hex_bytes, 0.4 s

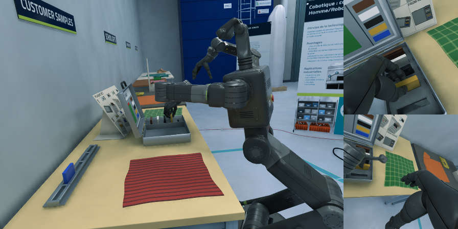R 189 151 1425, 0 100 0, -88 0 47, 96, tips 15 -12 123, 21 106 124, 4 106 125, -13 107 122, -28 104 102. L -31 375 1352, -2 96 27, 100 0 9, 7, tips 14 -35 124, 24 -57 126, 7 -58 125, -10 -43 56, -22 -42 51. Base. Camera 1245, -2 26 96, 100 7 0

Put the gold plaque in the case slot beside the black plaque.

8008008008008008000008008008008008008008008008008008008008008008007DF7F8854810813806E587EC8C783681178C81B80679182F800800800800800800800800800
